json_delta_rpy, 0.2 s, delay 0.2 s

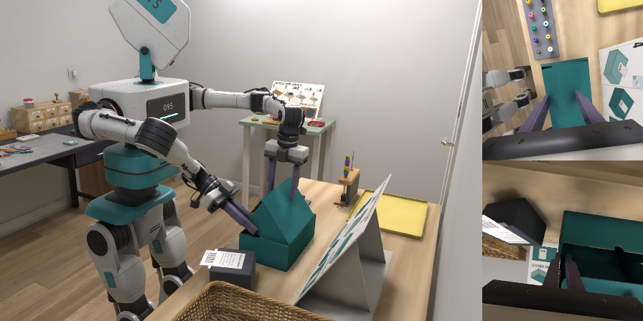R 516 -75 110, 85 -1 -53, 1 100 0, 14. L 540 66 176, -6 0 -100, 100 -1 -6, 65. Base. Camera 976 -1058 691, -44 84 -32, 88 47 2

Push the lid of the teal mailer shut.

{"right": {"position": {"x": -22.3, "y": -6.4, "z": 14.9}}}
